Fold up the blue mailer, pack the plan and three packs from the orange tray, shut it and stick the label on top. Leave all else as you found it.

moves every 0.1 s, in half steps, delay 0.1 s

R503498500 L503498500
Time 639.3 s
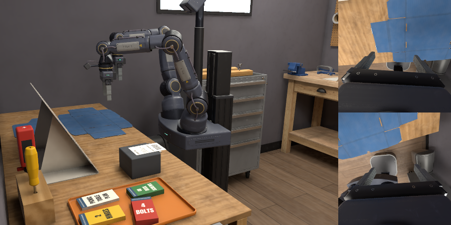C515 R424570710500600500468500595110e489506755 L424578617500600500468500595110e502511612

R503494500 L503496500
R503486500e499488499 L503486500e500488500
R501474499e499472499 L503472500e497472500
R501462499e499460499 L501460499e497462500
R503452500e499458499 L501452499e497458500
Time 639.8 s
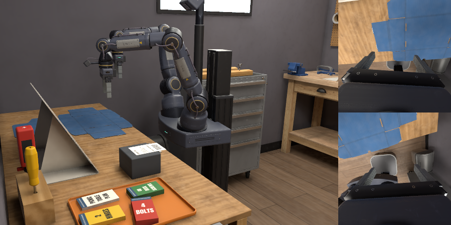C515 R424566710500600500468500595110e489504755 L424574618500600500468500595110e502509612

R501446501e500458500 L503448500e499458501
R501450501e499458501 L501452501e499458501
R503456500e497458500 L501454501e497460500
R503456500e499458499 L503456500e499458499
R503458500e499458499 L503458500e500460500
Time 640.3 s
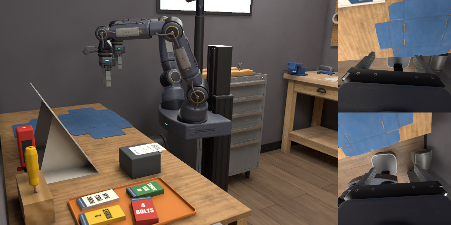C515 R424552710500600500468500595110e489492755 L424560618500600500468500595110e502497612

R503458500e499460499 L501458499e499460501
R503458500e499460499 L503458500e499460501
R503460500e499460499 L503462500e499462499
R503462500e497460500 L503462500e499460499
R503460500e497458500 L503460500e499460501
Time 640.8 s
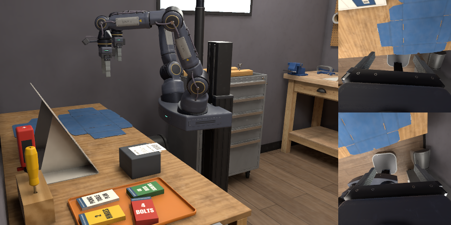C515 R424541710500600500468500595110e489481755 L424549617500600500468500595110e502486612

R501458501e499458499 L503458500e499458501
R501458499e499458499 L503458500e497460500
R503466500e497460500 L503466500e499462499
R503476500e497466500 L500476500e497466500
Re499482499 L500488500
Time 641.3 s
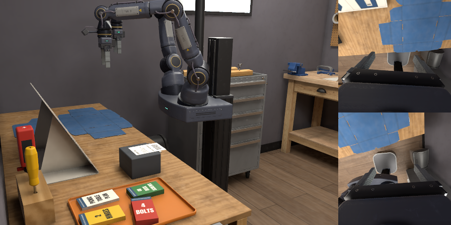C515 R424531710500600500468500595110e489470755 L424539617500600500468500595110e502474612

L503496500
hold
hold
hold
hold
B501492508
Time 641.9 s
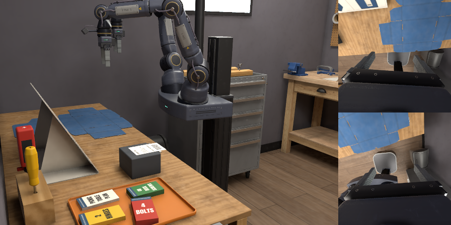C515 R424531710500600500468500595110e489467755 L424539617500600500468500595110e502472612

B502477522
B503462536
B504455542
B504454543
B503461538
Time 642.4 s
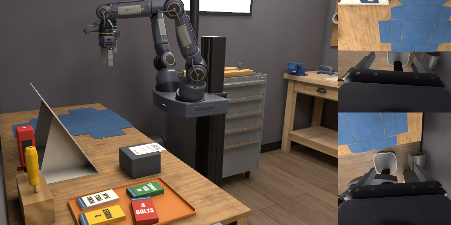C515 R415531714500600500458500591110e477467763 L425539622500600500458500591110e503472623

B502474525
hold
hold
hold
hold
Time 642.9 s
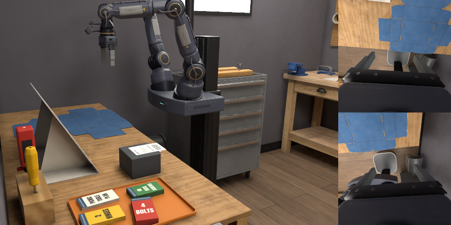C515 R410531714500600500452500588110e466467769 L426539622500600500452500588110e504472631

hold
hold
hold
hold
R504552480501472501500 L485546511
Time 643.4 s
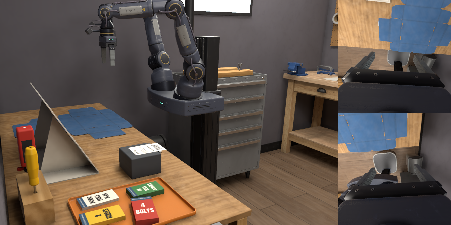C515 R410531715500600500452500588110e466467769 L426539623500600500452500588110e504472631

R507604461500442503500 L469594523
R506626454501430501500 L461616525
R506624454500430503500 L462610527
R509624454500430503500 L463610528
R507618455500432503500 L465606527
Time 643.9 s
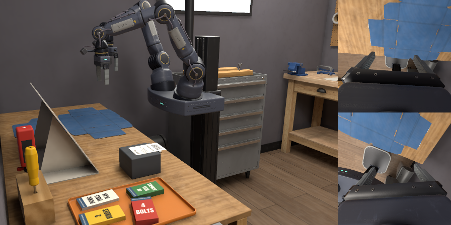C515 R411559704499600501414499551110e457468762 L417564629501600500452500588110e492478631

R509622454500430503500 L462610527
R508622452500430503500 L461608525
R508622452500432503500 L464608525
R507620455500434503500 L465606524
R507616455498434504500 L465602524
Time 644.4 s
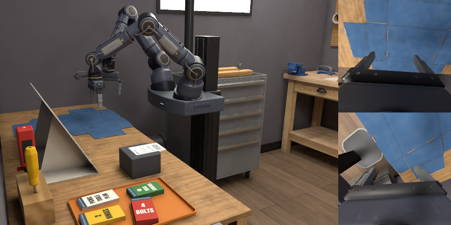C515 R413593691497600500401497488110e437477744 L406595636501600500452500588110e473491634

R506606459497440503500 L468594524
R505566473499462501500 L481560515
R503528489500484503500 L493522507
R503506497500494503500 L500502503
hold
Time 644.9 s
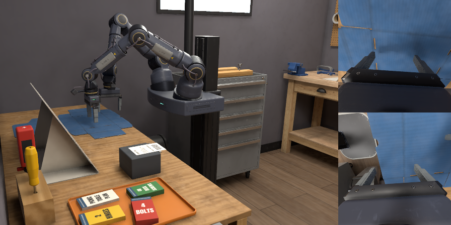C515 R414612684496600498412495453110e425489729 L400612640500600500452500588110e462505637

R500498500
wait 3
L503498500
L504498502
R503498500
L503498500
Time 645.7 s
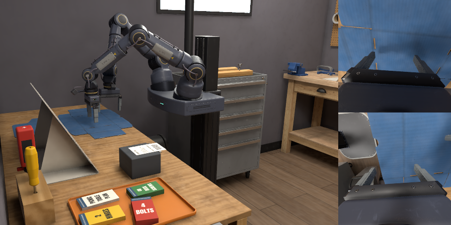C515 R414612684496600498412495452110e425489729 L400612640500600500452500588110e462505637

hold
hold
R503516500 L503518500496500498500
R503532500 L503536500493500498500
R499528499 L501534501496500498500
R497516497 L503524500
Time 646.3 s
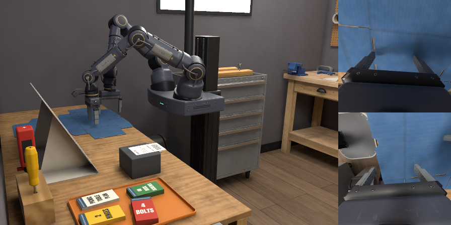C515 R414616684496600498412495452110e424491727 L400616640501600498452503588110e460507638

R493506495 L506522500
R489502494 L508528500499502499500
R486498494 L513530502496504496500
R487498495 L515532505495504494500
R492492497 L518532505495506494500
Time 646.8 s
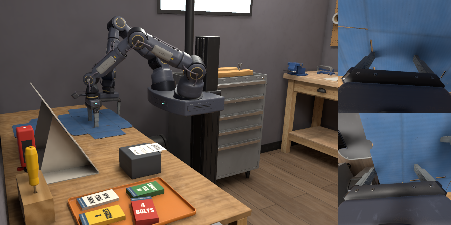C515 R412618683496600498412495452110e422494725 L400618640499600499453500588110e460508637

R490486495 L518532505495508494500
R489480494499500501500 L520532506
R485476492 L521532508496510493500
R479468489
R474462486 L521532508495510491500
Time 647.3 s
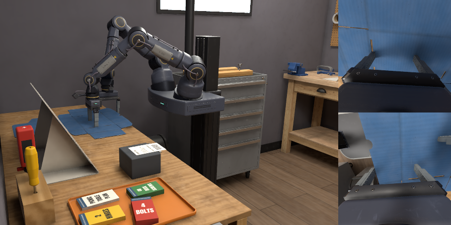C515 R412615682498600499412498452110e422493727 L400618640498600499453500588110e460508637

R467456482
R460454477 L520532506
R450454473 L517532504496506490500
R445458469 L514530503496504490500
R438470468 L513530502496502493500
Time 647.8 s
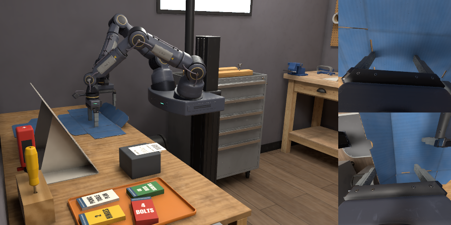C515 R406604679499600500412499452110e423490732 L400618640498600499454500589110e460508637

R436482466 L511528500495500494500
R439496466 L508526500495498494500
R442510469 L507526499495496494500
R447524472
R453534475
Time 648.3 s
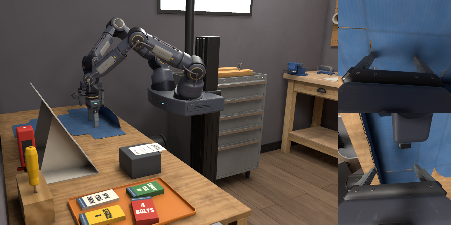C515 R390601671497600499412497452110e419496729 L400618640499600499454500589110e460508637

R465542483
R476540489
R487530495
R492524497
R493522498
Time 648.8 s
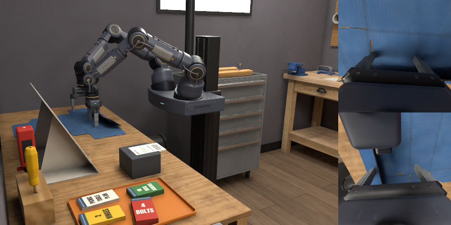C515 R383607667498600499412498452110e415505724 L400618640499600499454500589110e460509637

hold
hold
hold
hold
hold
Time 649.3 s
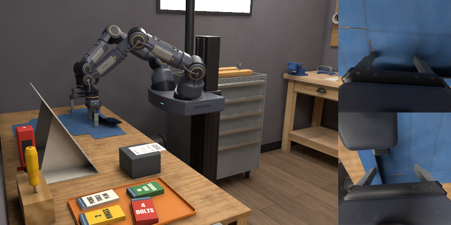C515 R382608666499600499412498452110e414506724 L400618640499600499454500589110e460508637

hold
hold
hold
hold
hold
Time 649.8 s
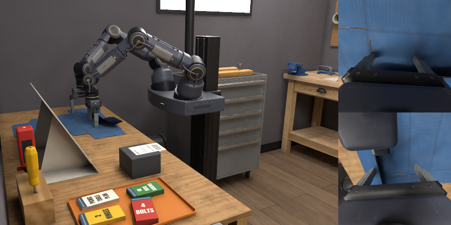C515 R382608666498600499412498452110e414506723 L400618640499600500454500589110e460508637

hold
hold
hold
hold
hold
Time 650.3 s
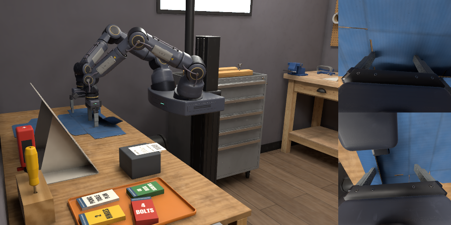C515 R382608666498600499412498452110e414506724 L400618640499600500454500589110e460508637

hold
R526486519
R554466540
R561476560
R552494574
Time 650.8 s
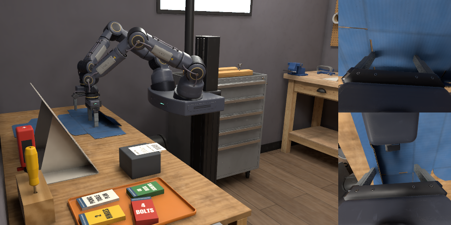C515 R388605670497600498412497452110e417499727 L400618640500600500454500589110e460508637

R533514586
R512528587
R493548578
R475558564
R450540540
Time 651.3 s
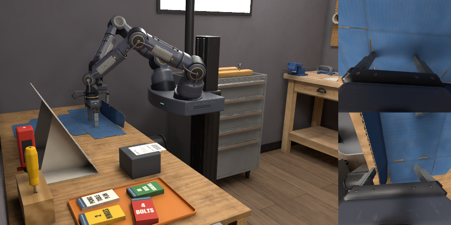C515 R394610692496600498412495452110e420493739 L400618640500600500454500589110e460508637

R431514517
R428500493
R433498475
R452500451
R474500431
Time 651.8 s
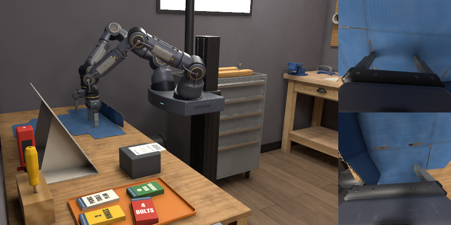C515 R378615695496600498412496452110e413502741 L400618640500600500454500589110e460508637

R496498419
R514498424
R536498439
R558500454e512490472
R570500473
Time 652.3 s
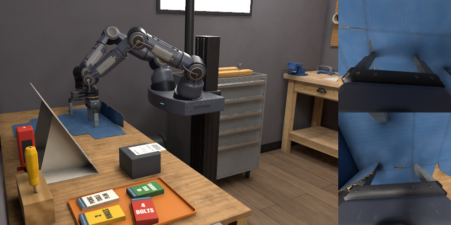C515 R378615676496600498412496452110e412507728 L400618640500600500454500589110e460508637

R574500486
R547500495
R511494500
R487466501
R463432504500502497500
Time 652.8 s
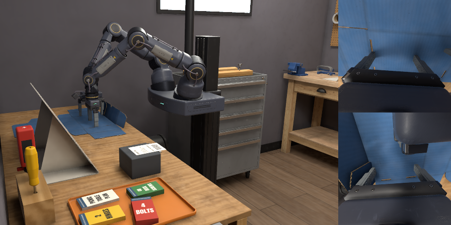C515 R390615672495600498412494452109e416502725 L400618640500600500454500589110e460508637

R449420509499510499500
R449432509497524497460
R443458512493554495460
R436486516492582494460
R433500519490594493500
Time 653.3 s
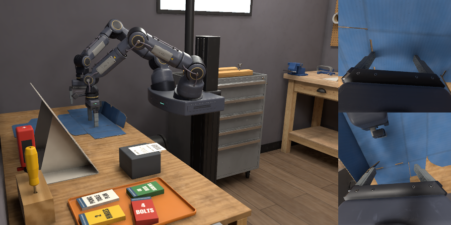C515 R378598674496600496404496472110e417498731 L400618640500600500454500589110e460508637

R431504517489596494460
R430504518487598495460
R433504519490596495500
R437512517490594495500
R446522512490588495500
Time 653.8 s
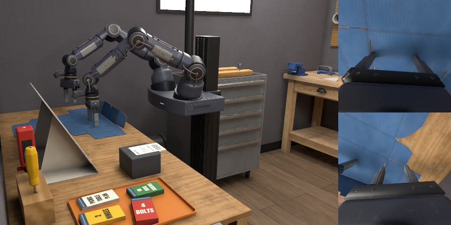C515 R359599679496599489420503559050e413504730 L400618640500600500454500589110e460508637

R464548508493554498500
R483568505497520500500
R494552503
R499524501
R500504500
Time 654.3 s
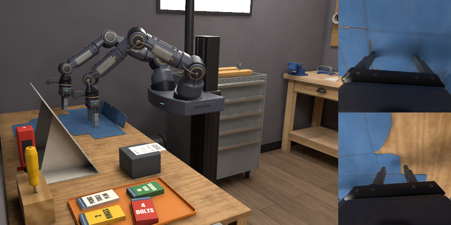C515 R350611681494599487452509587050e409513727 L400618640500600500454500589110e460508637

hold
hold
R503518500
R504536499
R504530499
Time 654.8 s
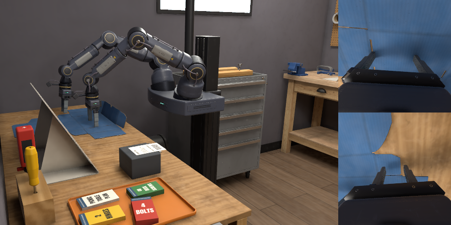C515 R350615681493599487451508587050e409514727 L400618640500600500454500589110e460508637

R503512497
R506504492
R508504488
R511504485
R509502486
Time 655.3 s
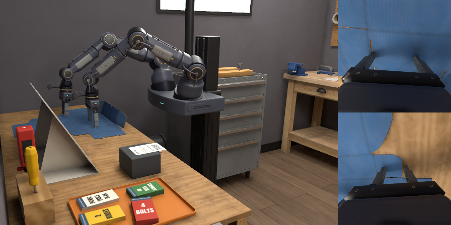C515 R351617680493599487452507587051e409516725 L400618640500600500454500589110e460508637

R506498489
R506492492
R506478489
R511466485
R514458476
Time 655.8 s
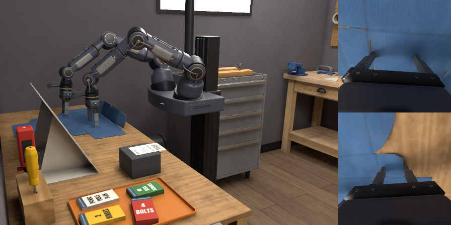C515 R352614679493599488452507587051e409515725 L400618640500600500454500589110e460508637

R520452468
R526450454
R532456443
R540470431
R543484422
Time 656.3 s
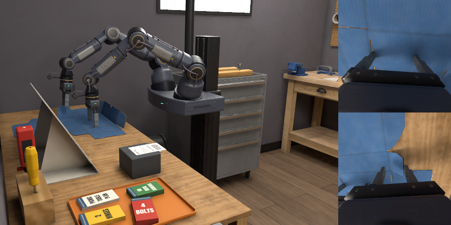C515 R356601671492599489452506587052e414507722 L400618640499600499454500589110e460508637

R543508422
R538530429
R532552440
R524568456
R517574468
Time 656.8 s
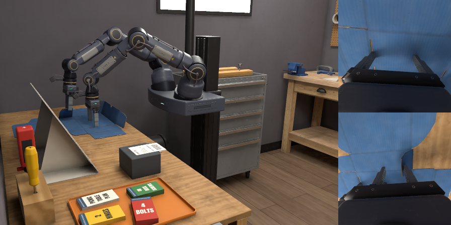C515 R366605653493599488451507587050e418509711 L400618640499600500454500589110e460509637

R512562478
R506538492
R504506499
R513468505
R522436515499500501540e514442527
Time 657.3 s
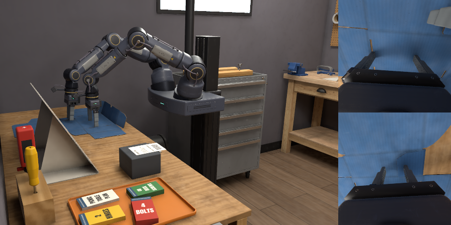C515 R368614649493599487451508587050e417516706 L400618640500600500454500589110e460508637

R529446544498500513540e525418539
R537484572499502525540
R535500588496504531540
R529504590493502531540
R520508593490502531528
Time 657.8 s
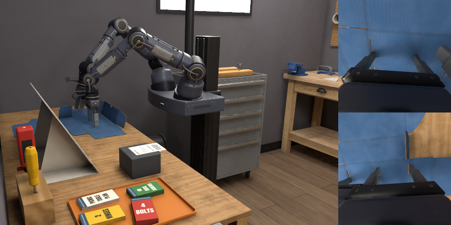C515 R376606666474595484452501588089e426495714 L400618640500600500454500589110e460508637

R517512583489500526500
R523524558492500515500
R528536531
R507534505
R482526489500500500500
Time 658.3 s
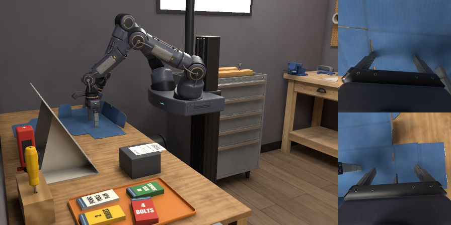C515 R382612681460589478452500588109e436489709 L400618640500600500454500589110e460508637

R472520485
R478522491
R486526494
R496528498
R503524503
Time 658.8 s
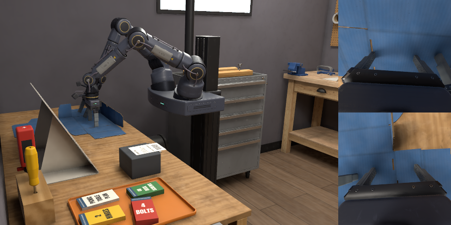C515 R376616678460589478452500588109e431494708 L400618640500600500454500589110e460508637

hold
hold
L513480493496496496500
L519434488497496497460
L518398487499498501460
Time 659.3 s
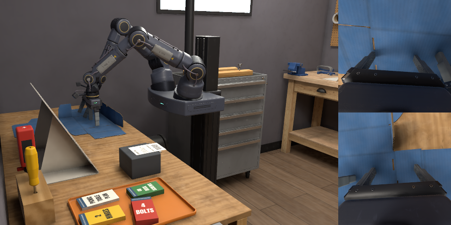C515 R376616678460589478452500588109e430495708 L402614639501600499453501588110e461507637

L526398487501500501460
R504522504 L556426487500500500460
L588460487500500500460
L604482489501500499460
L607494486500500497460
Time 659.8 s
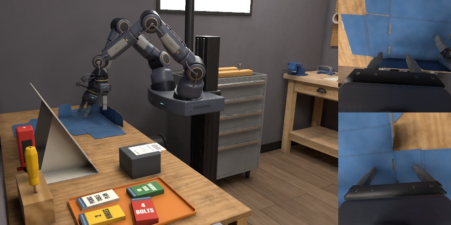C515 R376616678460589478452500588109e431495708 L417595636499600500452500588060e476489634

L608500487499500499460
L604508491500500500461
L575542493
L539572492
L500554470
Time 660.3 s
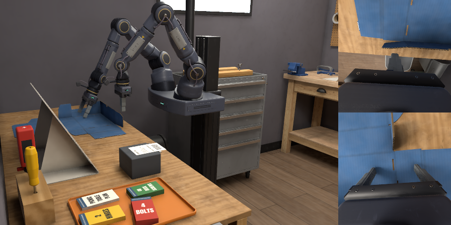C515 R376616678460589478452500588109e430495708 L441601633499600500453500588000e490479631

L474518448e484528465
L452500454
L437498476
L430500504
L431500526
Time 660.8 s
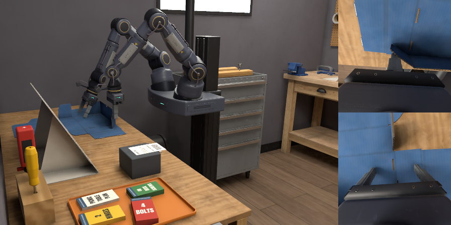C515 R376616678460589478452500588109e431495708 L430606624500600500452500588000e483487625

L432498538
L439498546
L465500559
L487502580
L517502577
